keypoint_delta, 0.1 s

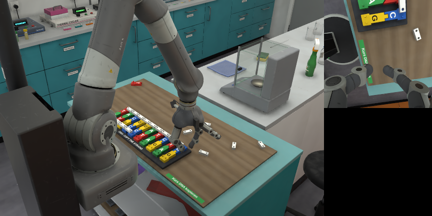R 93 783 994, 2 100 1, 87 -2 48, 20, tips 0 -23 176, 30 124 157, 0 20 178, -30 125 157. Base. Camera 945, 0 53 85, 100 0 0

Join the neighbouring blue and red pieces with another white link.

R537505520495500498504500500t500501500i500500500m500500500r500500500 B500500500
